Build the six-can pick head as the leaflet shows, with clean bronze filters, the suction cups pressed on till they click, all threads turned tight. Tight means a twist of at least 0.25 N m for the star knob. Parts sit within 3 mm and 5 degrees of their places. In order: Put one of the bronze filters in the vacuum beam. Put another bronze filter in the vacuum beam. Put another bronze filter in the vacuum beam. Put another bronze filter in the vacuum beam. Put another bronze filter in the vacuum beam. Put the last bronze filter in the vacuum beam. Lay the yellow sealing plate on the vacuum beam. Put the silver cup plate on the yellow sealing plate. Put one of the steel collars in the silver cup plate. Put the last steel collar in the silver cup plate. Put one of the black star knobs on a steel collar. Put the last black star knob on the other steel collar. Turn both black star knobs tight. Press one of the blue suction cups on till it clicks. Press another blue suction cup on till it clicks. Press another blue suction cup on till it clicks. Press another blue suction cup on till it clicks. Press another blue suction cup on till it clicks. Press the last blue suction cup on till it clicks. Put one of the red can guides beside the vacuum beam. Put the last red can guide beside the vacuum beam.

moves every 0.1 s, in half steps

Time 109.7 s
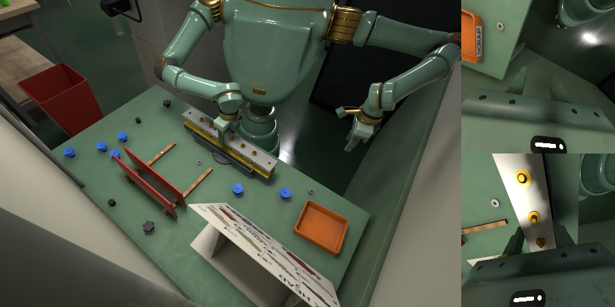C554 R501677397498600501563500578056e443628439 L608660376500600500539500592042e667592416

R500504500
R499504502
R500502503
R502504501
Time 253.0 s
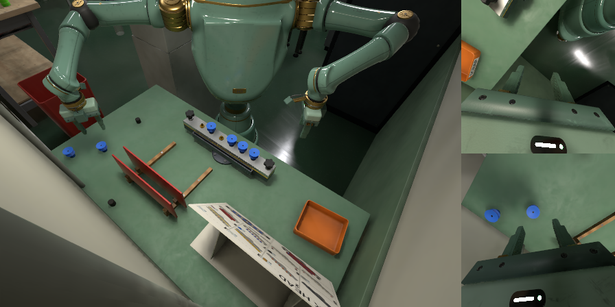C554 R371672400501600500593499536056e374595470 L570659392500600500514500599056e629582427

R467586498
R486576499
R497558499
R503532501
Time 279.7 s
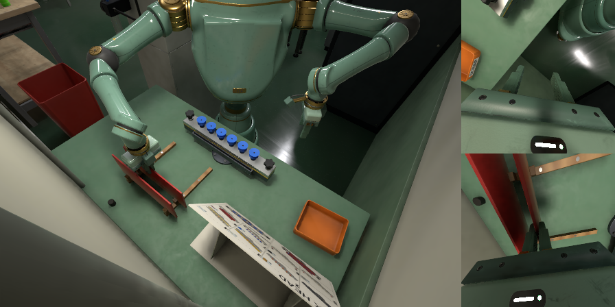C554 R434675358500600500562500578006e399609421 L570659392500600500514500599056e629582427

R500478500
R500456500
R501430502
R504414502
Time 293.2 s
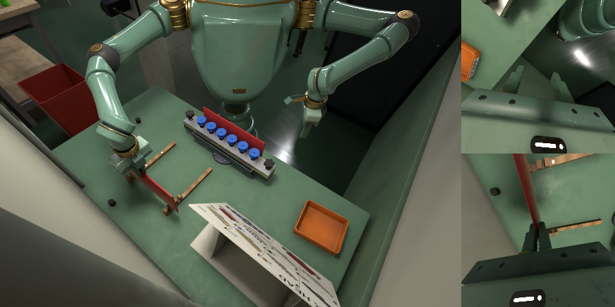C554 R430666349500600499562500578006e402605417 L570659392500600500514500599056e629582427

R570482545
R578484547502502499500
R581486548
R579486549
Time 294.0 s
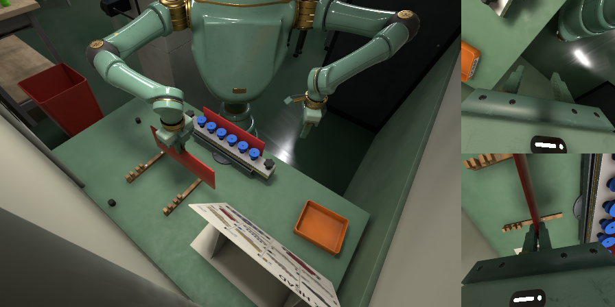C554 R461660368500600500563500578006e405601414 L570659392500600500514500599056e629582427

R580488551
R579490549
R581490548
R576492548
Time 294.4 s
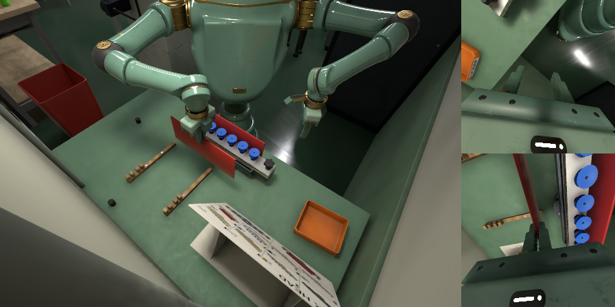C554 R480658380500600500563500578006e413599409 L570659392500600500514500599056e629582427

R570494545
R555500535
R536510523
R518510511
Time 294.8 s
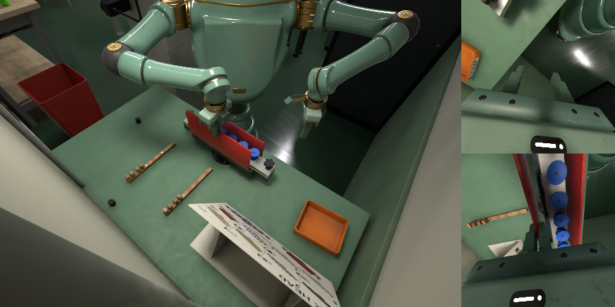C554 R491658387500600500563500578006e421598405 L570659392500600500514500599056e629582427

R505504504
hold
hold
hold
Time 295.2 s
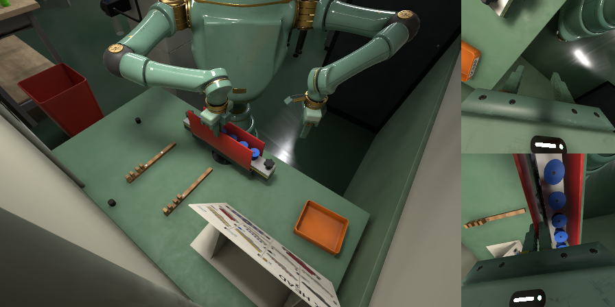C554 R492659387500600500563500578006e421599405 L570659392500600500514500599056e629582427

R506504510498500497500
R508508518497500495500
R507512519496498493500
R506512515
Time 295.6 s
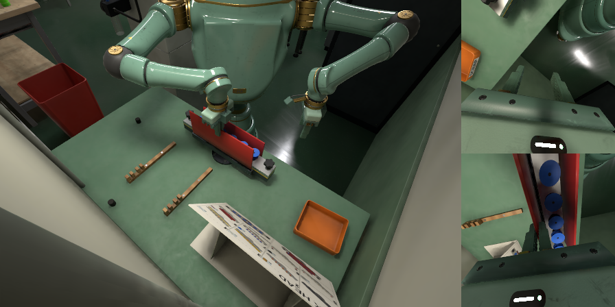C554 R494661390504600498563499578006e420600405 L570659392500600500514500599056e629582427

R505508509500498496500
hold
hold
hold
R498500501
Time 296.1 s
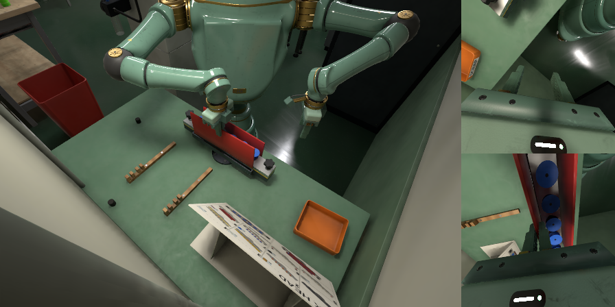C554 R494662391506600498562498579006e420602406 L570659392500600500514500599056e629582427

R496502500
R496506500
R498508501
R500510500498500501500
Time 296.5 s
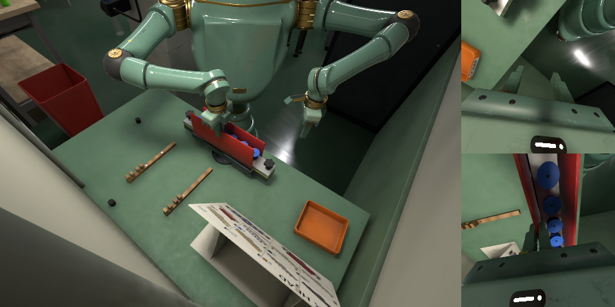C554 R494664391506600498562498578006e419603406 L570659392500600500514500599056e629582427

R498508501
R496504505
R491500508
R489498509
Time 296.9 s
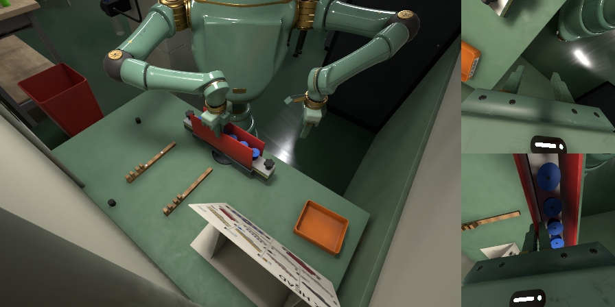C554 R493665392505600498562498578006e419604406 L570659392500600500514500599056e629582427

R491498508
R500500500
R502500499
hold
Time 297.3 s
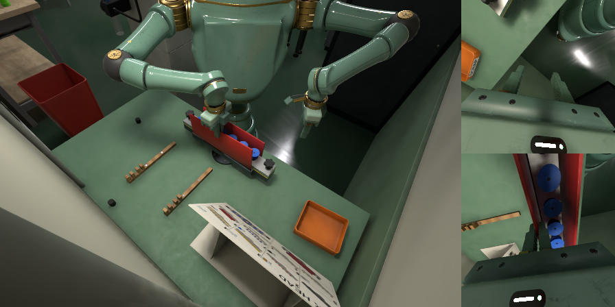C554 R493665392506600498562498578006e418604406 L570659392500600500514500599056e629582427

hold
hold
hold
R500500500
R502504499502500503500
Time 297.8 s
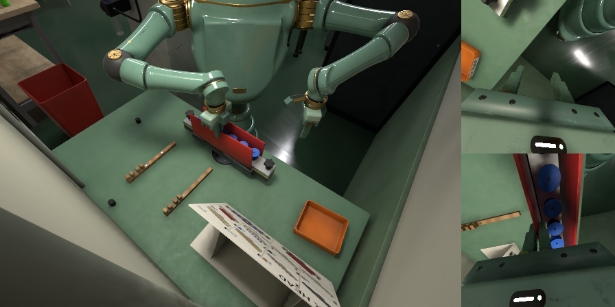C554 R493665392505600498562498578006e418604406 L570659392500600500514500599056e629582427

R503508498503500505500
R503508498503500505500
R503508498502500503500
R503508498502500503500
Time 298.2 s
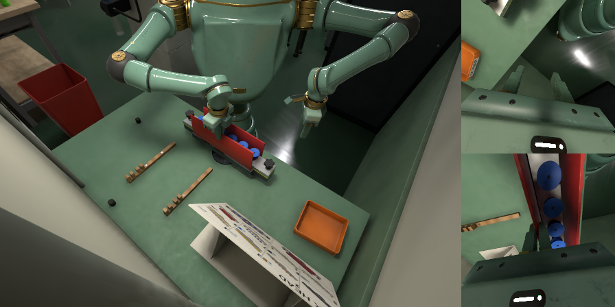C554 R494667391502600500562498578006e421604405 L570659392500600500514500599056e629582427

R502510499
R500510500
R498510501
R498510501
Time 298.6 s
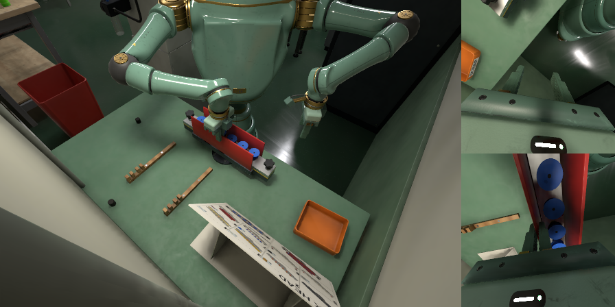C554 R494670391501600501562498578006e422605405 L570659392500600500514500599056e629582427

R500510500
R499512498
R500498500
hold
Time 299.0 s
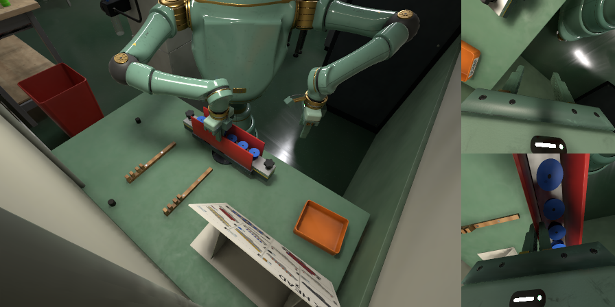C554 R494670391501600501562498578006e422606405 L570659392500600500514500599056e629582427

hold
hold
hold
hold
R500500500501500502520
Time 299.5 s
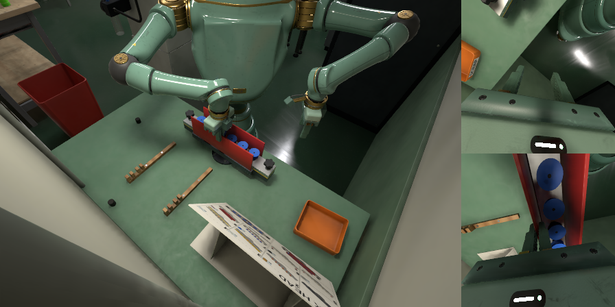C554 R494670391501600501562498578006e422606405 L570659392500600500514500599056e629582427

hold
hold
hold
hold
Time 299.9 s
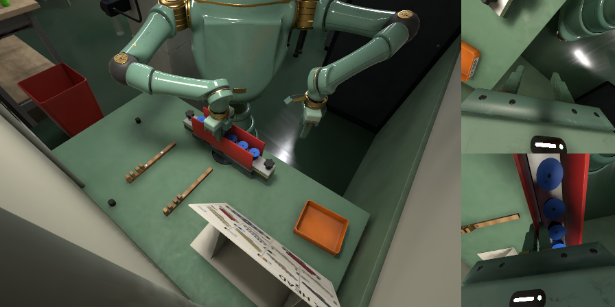C554 R494670391501600501562498578014e422606405 L570659392500600500514500599056e629582427

hold
R500498500
hold
R500490500
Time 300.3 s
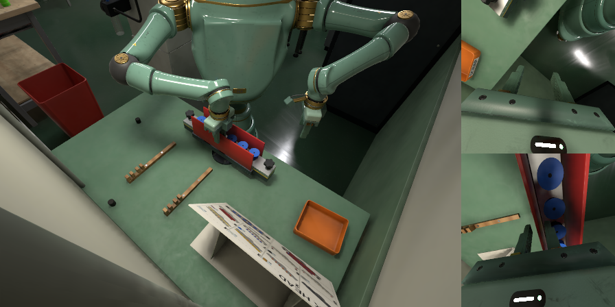C554 R494670391501600501562499578026e423605405 L570659392500600500514500599056e629582427

R501474502
R499456503
R494444501
R479440503
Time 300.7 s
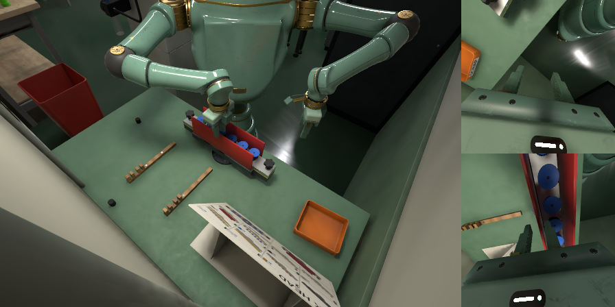C554 R493660391501600501562499578026e422600404 L570659392500600500514500599056e629582427

R454446508
R430456511
R410470513
R400480514
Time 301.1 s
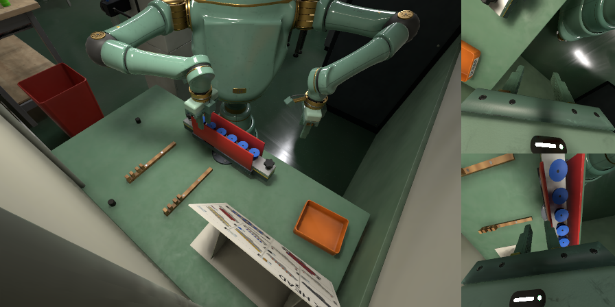C554 R478652393501600501562499578026e409593411 L570659392500600500514500599056e629582427

R394488517
R393492515
R392496516
R392500516499500503500
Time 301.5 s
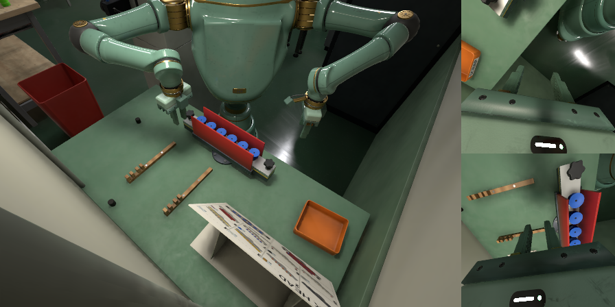C554 R456650396501600501562499578026e392593426 L570659392500600500514500599056e629582427

R392502516
R393506515
R393510515
R397516513
